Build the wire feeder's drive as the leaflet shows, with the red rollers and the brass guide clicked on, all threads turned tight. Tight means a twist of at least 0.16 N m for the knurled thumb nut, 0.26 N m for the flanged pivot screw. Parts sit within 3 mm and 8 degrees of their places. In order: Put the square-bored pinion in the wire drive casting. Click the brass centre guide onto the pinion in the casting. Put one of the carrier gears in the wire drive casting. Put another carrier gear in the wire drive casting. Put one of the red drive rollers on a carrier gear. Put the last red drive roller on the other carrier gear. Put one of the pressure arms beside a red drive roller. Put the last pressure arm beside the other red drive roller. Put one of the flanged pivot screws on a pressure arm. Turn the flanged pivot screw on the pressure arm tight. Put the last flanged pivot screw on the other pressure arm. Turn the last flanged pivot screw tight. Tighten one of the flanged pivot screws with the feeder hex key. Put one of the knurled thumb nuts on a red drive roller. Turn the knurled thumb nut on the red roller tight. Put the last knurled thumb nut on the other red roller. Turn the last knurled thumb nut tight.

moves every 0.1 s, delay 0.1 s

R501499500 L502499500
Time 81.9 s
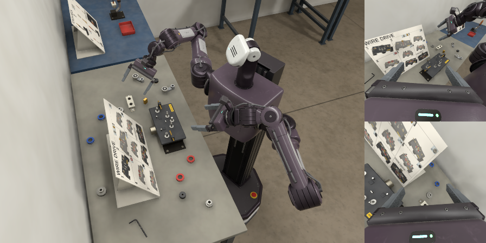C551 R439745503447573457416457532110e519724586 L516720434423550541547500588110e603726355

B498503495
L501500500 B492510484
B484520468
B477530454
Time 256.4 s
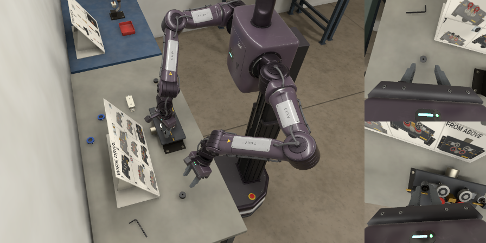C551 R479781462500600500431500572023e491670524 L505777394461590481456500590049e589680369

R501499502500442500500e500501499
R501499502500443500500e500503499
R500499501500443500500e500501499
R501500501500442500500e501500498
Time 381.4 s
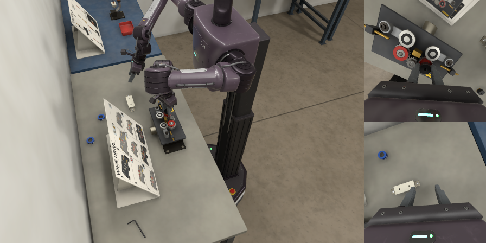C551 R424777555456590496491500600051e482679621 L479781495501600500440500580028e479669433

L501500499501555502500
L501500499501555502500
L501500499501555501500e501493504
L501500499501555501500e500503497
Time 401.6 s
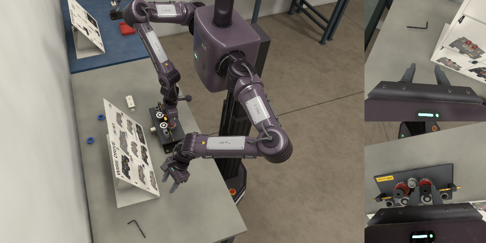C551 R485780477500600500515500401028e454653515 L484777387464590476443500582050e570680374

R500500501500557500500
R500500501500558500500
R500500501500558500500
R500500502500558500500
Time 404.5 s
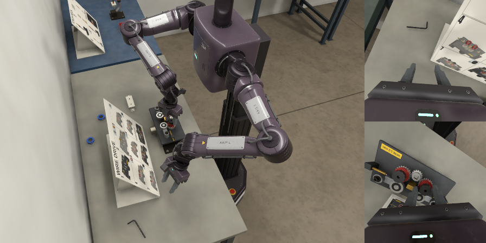C551 R485780477500600500580500440038e443686532 L483777387464590476443500582050e570680374

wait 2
R501499501500475500500
R501499501500451500500e500485494
R500500501500444500500
R500500501500442500500
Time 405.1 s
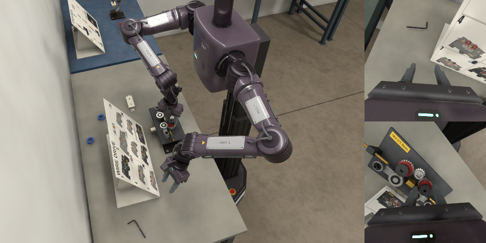C551 R485780477500600500596500473038e443683531 L483777387464590476443500582050e570680374

R501499502500442500500e502482492
R501499502500443500500
R501499501500443500500
R500499501500443499500e503483494
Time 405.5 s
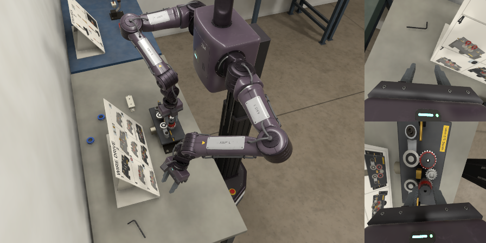C551 R485780477500600500582500558038e444676527 L483777387464590476443500582050e570680374

R500499502500443499500
R501500501499442500500e505481492
R501500501499442500500
R501499502500443500500
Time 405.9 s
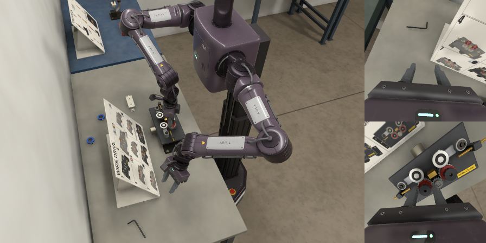C551 R485780477500600500507500600038e446668524 L483777387464590476443500582050e570680374

R501499502500443500500e509481489
R500499501500442500500
R500499501500442500500
R500500501499443500500e512483489
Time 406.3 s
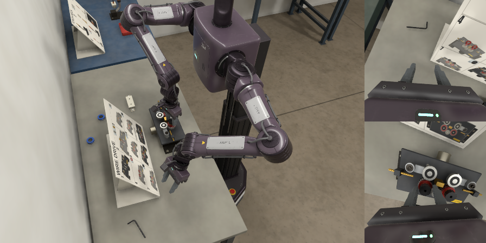C551 R485780478500600501427500568038e450660519 L483777387464590476443500582050e570680374

R501500502499443499500e507490494
R501499502500443500500e501499499
R500499501500443500500e500501500
R500500501500442500500e500500500
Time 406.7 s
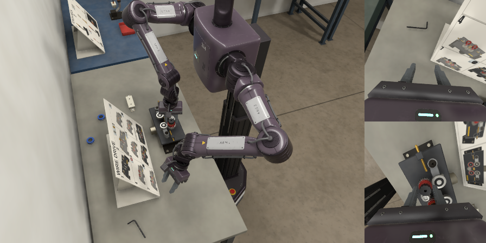C551 R485780478500600500401500487038e453655516 L484777387464590476443500582050e570680374

R501499501500442500500e501498499
R501499501500443500500e499501500
R501500501500443500500e499501500
R501500502500443500500e501499499
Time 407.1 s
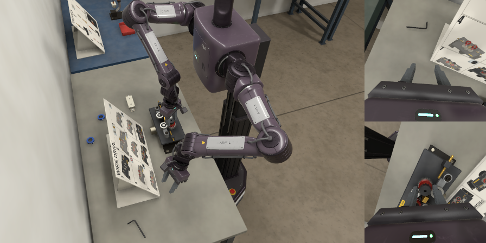C551 R485780477500600500447500415038e453655516 L483777387464590476443500582050e570680374

R500499502500442500500
R500499501500446500462
R501500501500467500500
hold
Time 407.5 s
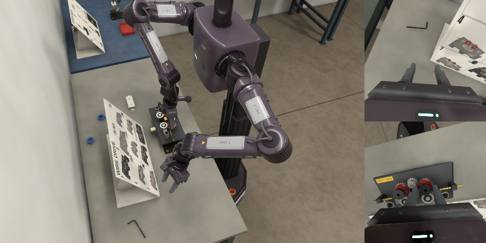C551 R485780477500600500530500405038e456652514 L483777387464590476443500582050e570680374

hold
hold
hold
hold
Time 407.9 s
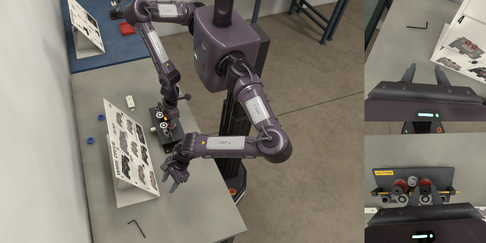C551 R485780477500600500539500408028e456651513 L483777387464590476443500582050e570680374

R501499501500524500500
R501499501500549500500
R501499501500557500500
R501499501499557500500
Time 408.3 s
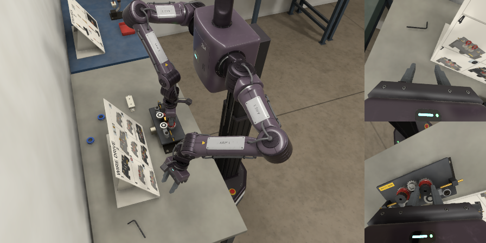C551 R485780477500600500492500400028e454655516 L483777387464590476443500582050e570680374

R501499501499558500500
R501499501500558500500
R501499501500557500500e491516510
R501499501499557500500
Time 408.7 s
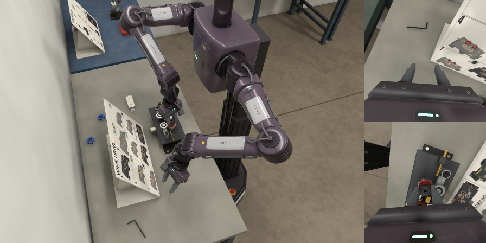C551 R485780477500600500418500443028e448663521 L483777387464590476443500582050e570680374

R501499501500557500500
R501499501500558500500
R501500501500558501500e496516506
R501500501500558500500
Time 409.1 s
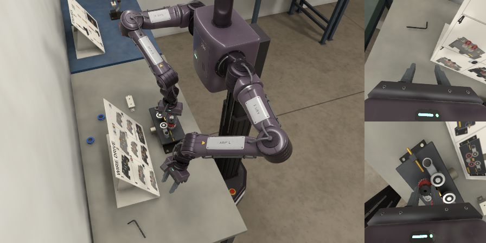C551 R485780477500600500404500528028e445671525 L483777387464590476443500582050e570680374

R501500501500557500500
R501500501500557501500
R501500501500557500500
R501500501500558500500e499514505
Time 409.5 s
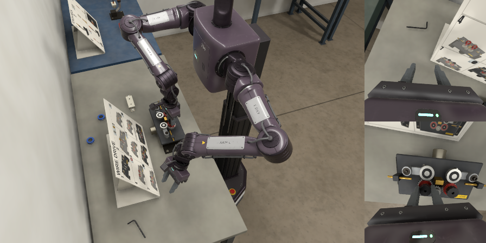C551 R485780477500600500460500592028e443679529 L483777387464590476443500582050e570680374

R501500501500558500500e500507502
R501500501500557500500e500502500
R501500501500557500500e500502500
R501500501500558500500e500499499
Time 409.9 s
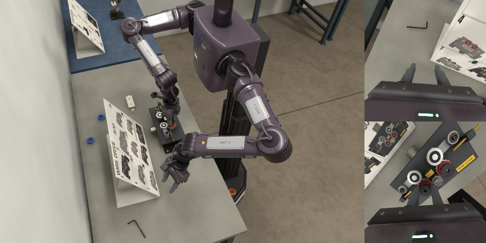C551 R485780477500600500546500589028e443683531 L483777387464590476443500582050e570680374

R501500501500558500500e500499499
R501500501500557500500e500498499
R501500501500557500500e500502500
R501500501500557500500e500499499
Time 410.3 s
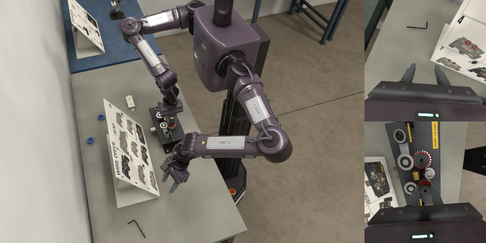C551 R485780478500600500598500520028e443682530 L483777387464590476443500582050e570680374

R501500501500558500500e500502500
R501500501500554500510
R501500501500533500500
R501500501500511500500
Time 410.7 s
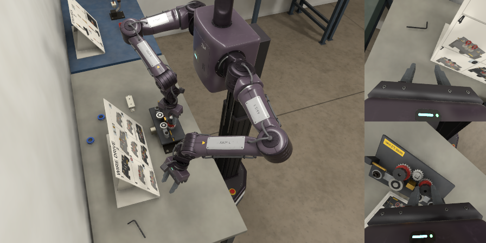C551 R485781478500600500582500443028e443684531 L483777387464590476443500582050e570680374

hold
hold
hold
R500499502
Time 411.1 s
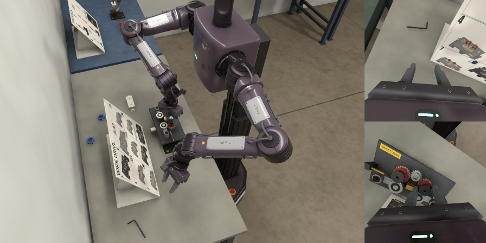C551 R485781477500600500580500440038e443686531 L483777387464590476443500582050e570680374

hold
hold
hold
R501500501500476500500e500490496
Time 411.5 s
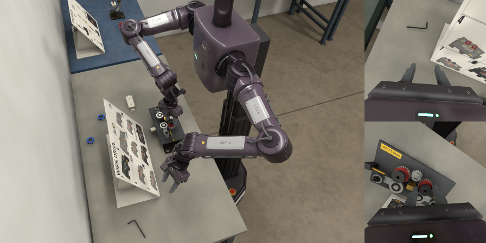C551 R485781477500600500580500440038e443685531 L483777387464590476443500582050e570680374

R501500501500451500500
R501499501500443500500
R501499502500443500500e503485494
R500499502500443500500
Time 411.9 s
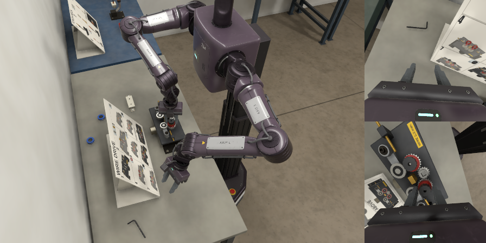C551 R485781477500600500600500505038e443681529 L483777387464590476443500582050e570680374

R500499501500442499500e504482491
R501499501500442499500
R501499501499443500500
R501500501499443500500e505482492
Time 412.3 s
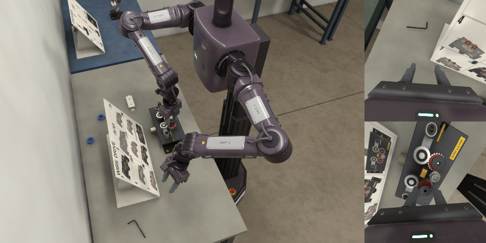C551 R485780477500600500559499581038e445673526 L483777387464590476443500582050e570680374

R500500502500442500500
R500499501500442500500
R501499501500443500500e509481488
R501499502500443500500
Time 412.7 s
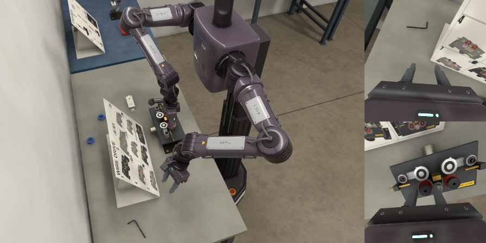C551 R485781477500600500474500597038e447665522 L483777387464590476443500582050e570680374

R501499502500443500500
R501500501499443500500e511483490
R500500501499442499500e508489493
R500499502500442500500e503494498
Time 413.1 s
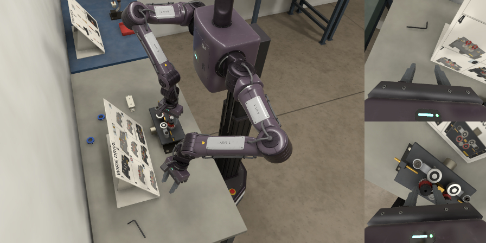C551 R485781477500600500409500542038e452657517 L483777387464590476443500582050e570680374

R500499501500443500500e500500500
R500500501500443500500e500501499
R501499501500443500500e500500499
R501499501500442500500e499501501
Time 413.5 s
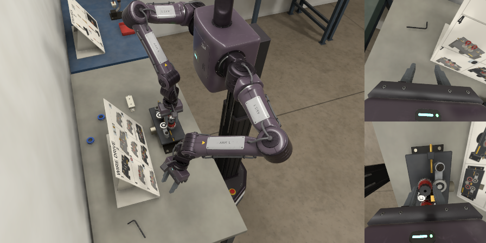C551 R485781477500600500410500456038e453656516 L483777387464590476443500582050e570680374

R501500501500442500500e500500500
R501500501500443500500e501500498
R501499502500443500500e498503501
R500500502500443499500
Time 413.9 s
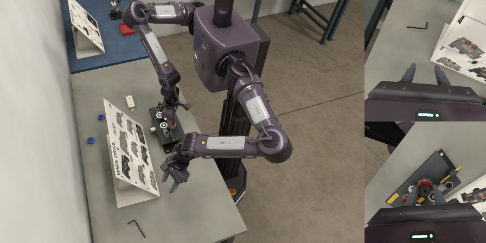C551 R485781477500600500477500403038e453655516 L483777387464590476443500582050e570680374

R500500501500446499462
R500499501500467500500
R502499501500489500500
hold
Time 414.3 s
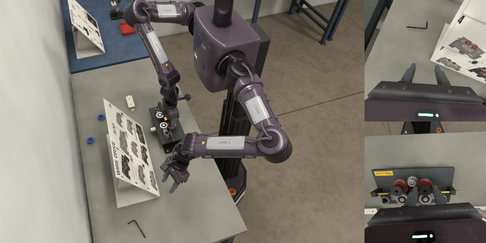C551 R485781477500600500539500408038e455653514 L483777387464590476443500582050e570680374

hold
hold
hold
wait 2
R500499501499525500500
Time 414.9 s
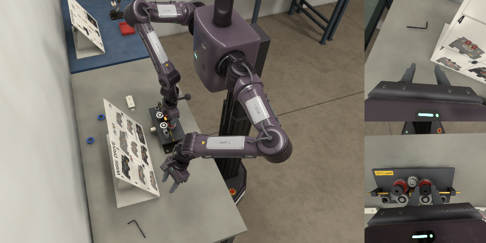C551 R485781478500600501539501408028e455652514 L483777387464590476443500582050e570680374

R500499501499550500500
R500499501500557500500
R500499501500557501500
R500499501500557501500
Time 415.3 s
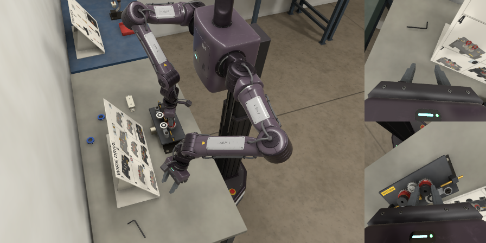C551 R485781477501600501481501402028e451658518 L483777387464590476443500582050e570680374

R500499501500557501500
R500500502500558501500
R500500502500558501500
R500500502500557501500
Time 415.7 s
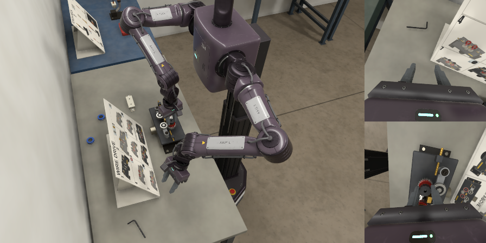C551 R485781477501600500412501453028e447667523 L483777387464590476443500582050e570680374

R501500502500557501500e496516506
R501500502500558501500
R501500502500557500500
R501500502500557500500
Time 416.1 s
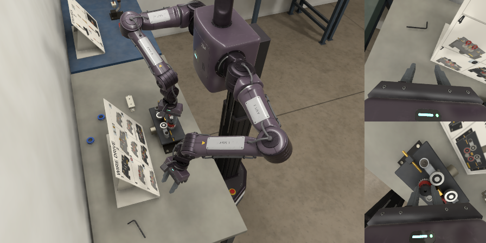C551 R485781477500600500408500539028e444674527 L483777387464590476443500582050e570680374

R501500502501558500500
R501500502501558500500e499514504
R501500502501557500500e500508501
R501500501501557500500e501500497
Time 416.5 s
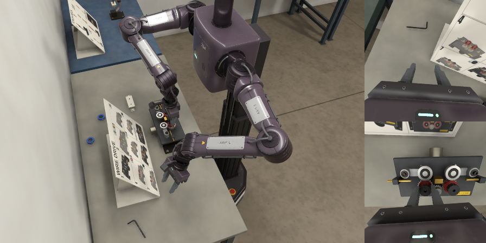C551 R485781477500600500472500596028e443682531 L483777387464590476443500582050e570680374

R501500501501557500500
R501500501501558500500e501500497
R501500501500558500500e500500499
R501500501500558500500e500499499
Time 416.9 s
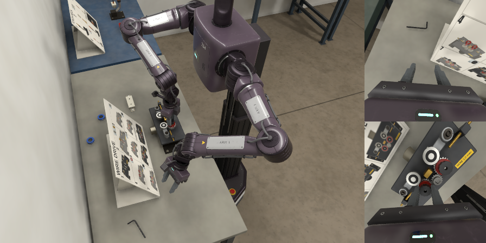C551 R485781478500600500556500583028e443683531 L483777387464590476443500582050e570679374

R501500501500558500500e500503500
R501500501500557500500e500499499
R501500501500557500500e500499499
R501500501500558500500
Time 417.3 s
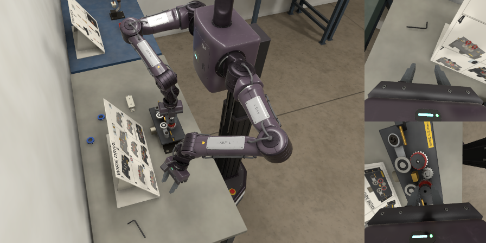C551 R485781478500600500600500509028e443683531 L483777387464590476443500582050e570680374

R501500501500554500510
R501500501500533500500
R500500501500511500500
R500500501500502500500
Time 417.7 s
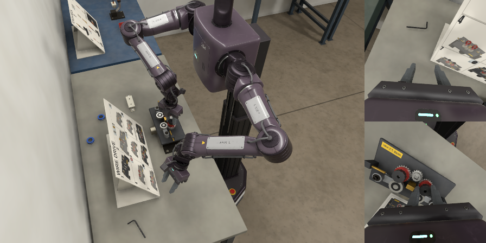C551 R485781478500600500581500441028e443687532 L483777387464590476443500582050e570680374

hold
R501499501
hold
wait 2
R501499501500475500500e499490497
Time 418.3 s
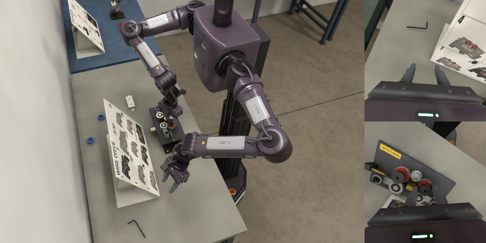C551 R485781477500600500579500439038e443687532 L483777387464590476443500582050e570680374

R501499501500451500500
R501500501500443500500e500484494
R501500501500442500500
R501499502500443500500e502483493
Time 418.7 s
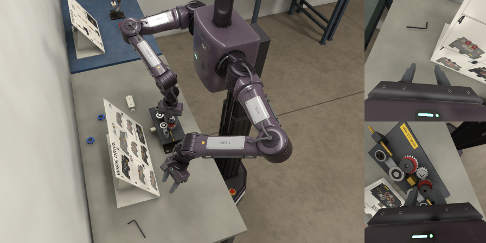C551 R485781477500600500600500494038e443682530 L483777387464590476443500582050e570680374

R500499502500443499500
R500499502500442499500e503482493
R501500502500442500500
R501499501499443500500
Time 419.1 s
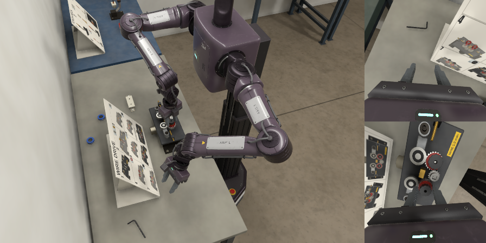C551 R485781477501600500567499574038e444675527 L483777387464590476443500582050e570680374

R500499501499443500500e506481491
R500500502500443500500
R501499501500443500500
R501499501500442500500e508482490
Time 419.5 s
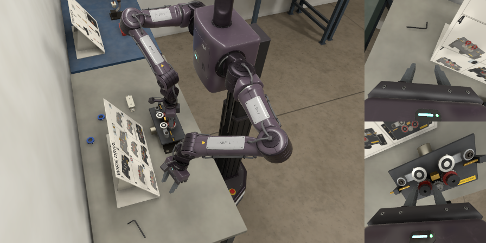C551 R485781478500600500486500599038e447667523 L483777387464590476443500582050e570680374

R501499501500442500500
R501500502500443500500e511482488
R500500502499443500500
R500499501499443499500e505492496
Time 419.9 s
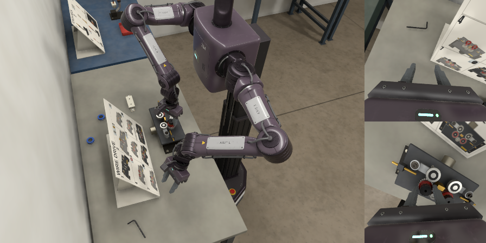C551 R485781477500600501414500551038e451659518 L483777387464590476443500582050e570680374

R501499501500443499500e502497498
R500499501500443500500e501498499
R500500501500443500500e499503500
R501500501500442500500e500500499
